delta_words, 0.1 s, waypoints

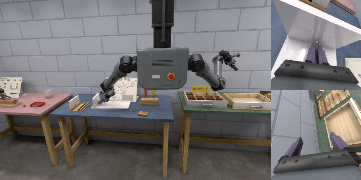R 963 295 1524, 77 55 32, -11 61 -79, 94. L -440 706 1676, -75 63 19, 9 -19 98, 12. Base. Camera 748, -1 32 95, 100 4 0

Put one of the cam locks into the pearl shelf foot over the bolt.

R tipaway 0 L left 1 tipaway 0 close 12 B501500500
